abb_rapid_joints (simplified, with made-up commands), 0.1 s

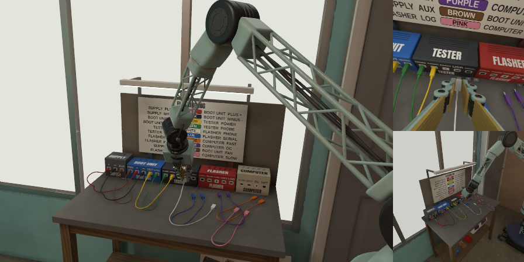R joints 40 53 97 105 -27 -60, 652 -711 86, -2 -56 -83, -100 2 1, 16. Torso joints 149. Camera 386 554 694, 16 -94 -28, -98 -18 4
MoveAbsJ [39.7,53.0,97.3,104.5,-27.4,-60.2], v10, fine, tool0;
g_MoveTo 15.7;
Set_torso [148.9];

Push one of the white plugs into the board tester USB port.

MoveAbsJ [40.3,54.1,96.4,100.5,-26.6,-57.2], v200, fine, tool0;
g_MoveTo 0.0;
